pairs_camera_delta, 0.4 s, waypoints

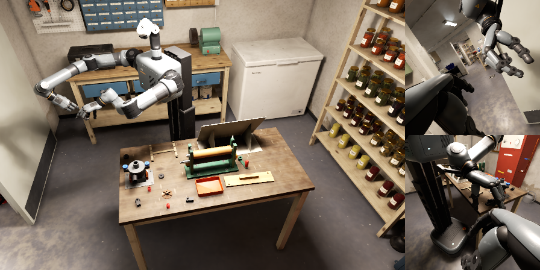R -858 -189 1778, 21 28 94, 81 49 -33, 19, tips 17 22 123, 26 71 125, 6 44 75, -13 40 66. L -750 -113 1722, -41 74 54, 72 -10 69, 66, tips 17 7 123, 29 -102 125, 6 -50 95, -13 -50 100. Base. Camera 1288, 1 -75 -66

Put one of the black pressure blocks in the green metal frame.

R: position x=+0 y=+0 z=+0 rotation rx=+0.1 ry=-0.2 rz=-0.4 grip=+1 thumb thumb_x=+0 thumb_y=+0 thumb_z=+0 index index_x=+0 index_y=+0 index_z=+0 middle middle_x=+0 middle_y=+0 middle_z=+0 ring ring_x=+0 ring_y=+0 ring_z=+0 | L: position x=-1 y=+0 z=+0 rotation rx=+0.1 ry=+0.0 rz=+0.1 grip=+4 thumb thumb_x=+0 thumb_y=+5 thumb_z=-1 index index_x=+0 index_y=-3 index_z=-1 middle middle_x=+0 middle_y=+6 middle_z=-21 ring ring_x=+0 ring_y=+10 ring_z=-31 | base forward=+0 left=+0 turn_left=+0.0
